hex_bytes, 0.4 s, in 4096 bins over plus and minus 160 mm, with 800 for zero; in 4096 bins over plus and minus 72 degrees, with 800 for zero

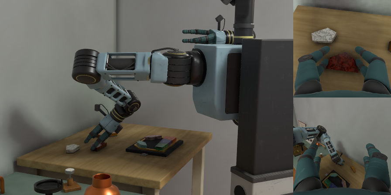R 168 37 1581, -98 7 -19, -21 -23 95, 112, tips 19 -66 131, 19 66 131, -19 66 131, -19 -66 131. L -200 435 1565, -63 76 16, 25 0 97, 60, tips 19 39 131, 19 -37 131, -19 -43 131, -19 43 131. Base. Camera 464, 0 16 99, 100 -1 0

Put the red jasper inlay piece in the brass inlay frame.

8017FE8048008008000008008008008008008008008008008008008008777FF75580080080070E8008008008008008008008258008007E8800800800800
